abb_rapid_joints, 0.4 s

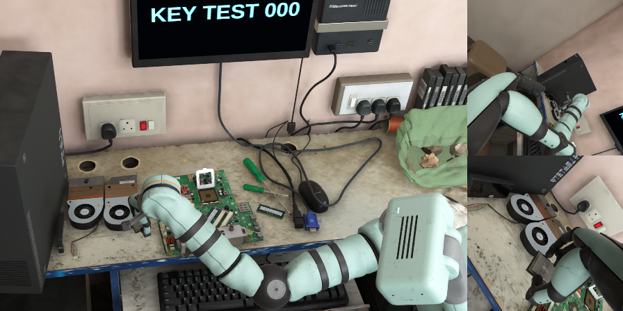R joints 108 7 61 71 -42 -110 64, 717 -408 68, 0 0 -100, 27 -96 0, 20, tips 14 16 91, 14 61 92, 5 37 56. L joints 49 80 7 143 81 -34 145, 485 105 238, -2 -99 17, -97 6 25, 81, tips 13 10 103, 18 -89 104, 3 -89 105. Torso joints 27. Camera 787 639 1227, -19 -72 -67, -98 19 7
T_ROB_R: MoveAbsJ [107.5,7.3,60.6,70.8,-41.7,-110.4,63.5], vmax, fine, tool0;
T_ROB_R: g_MoveTo 20.2;
T_ROB_R: Set_thumb [13.7,16.0,90.8];
T_ROB_R: Set_index [13.7,61.0,91.8];
T_ROB_R: Set_middle [5.0,36.8,55.8];
T_ROB_L: MoveAbsJ [48.6,79.7,7.4,143.0,80.7,-33.9,145.5], vmax, fine, tool0;
T_ROB_L: g_MoveTo 80.6;
T_ROB_L: Set_thumb [12.7,10.3,103.3];
T_ROB_L: Set_index [17.8,-89.0,104.3];
T_ROB_L: Set_middle [3.4,-89.5,105.3];
Set_torso [26.7];

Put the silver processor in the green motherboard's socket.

T_ROB_R: MoveAbsJ [104.9,7.0,61.1,85.8,-30.0,-111.6,37.6], vmax, fine, tool0;
T_ROB_R: g_MoveTo 5.6;
T_ROB_R: Set_thumb [13.5,19.0,89.6];
T_ROB_R: Set_index [13.9,56.4,90.4];
T_ROB_R: Set_middle [5.0,36.8,55.7];
